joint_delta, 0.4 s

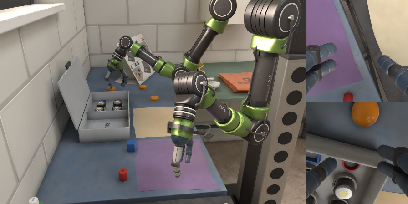R joints 21 21 100 26 -90 145, 599 -364 95, -1 1 -100, -93 -38 0, 51, tips 0 -34 145, 12 34 146, -12 33 146. L joints 23 -4 138 -25 -100 -151, 376 397 119, 0 0 -100, 43 90 0, 52, tips 0 35 146, 12 -34 146, -12 -34 146. Torso joints 568. Base. Camera 502 1003 594, -7 -91 -41, -100 8 -1

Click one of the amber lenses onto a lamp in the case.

R543500450463572526500t500500500i500500500m500500500 L500500500500500500501t500500500i500499500m500500500 B500500500
